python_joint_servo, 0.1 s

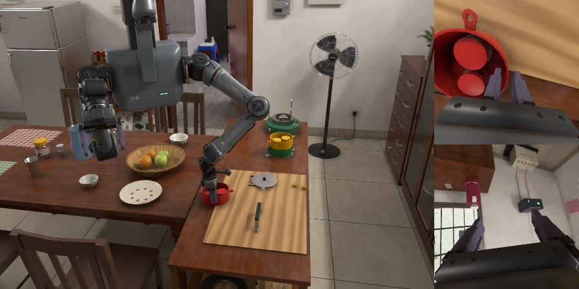R joints 49 -3 2 103 -17 -101 13, 674 -225 621, 78 0 -62, 0 100 0, 94. L joints 57 42 -116 109 -54 -43 39, 263 226 53, 5 10 -99, 92 -40 1, 24. Torso joints 563. Base. Camera 1742 -196 1144, -85 26 -46, 31 95 -3
right.servo_j([0.858, -0.056, 0.043, 1.799, -0.288, -1.763, 0.235])
right.gripper.move(0.094)
left.servo_j([1.001, 0.732, -2.023, 1.907, -0.938, -0.748, 0.673])
left.gripper.move(0.024)
torso.move(0.563)
base.move(0.000, 0.000, 0.000)

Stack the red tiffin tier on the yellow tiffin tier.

left.servo_j([0.992, 0.728, -2.026, 1.886, -0.915, -0.745, 0.651])
left.gripper.move(0.000)
